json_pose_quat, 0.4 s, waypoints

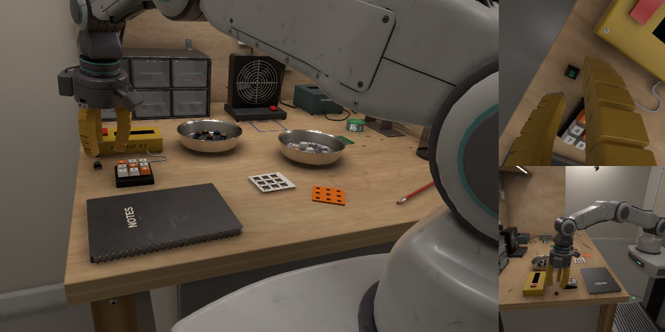R 636 248 45, 14 6 -99, 75 -66 6, 36. Camera -53 231 316, 84 -35 -42, -35 -93 7
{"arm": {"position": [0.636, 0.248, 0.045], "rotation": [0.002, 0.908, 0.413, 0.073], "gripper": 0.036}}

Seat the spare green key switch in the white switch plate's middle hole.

{"arm": {"position": [0.637, 0.262, 0.008], "rotation": [0.001, 0.915, 0.397, 0.069], "gripper": 0.035}}
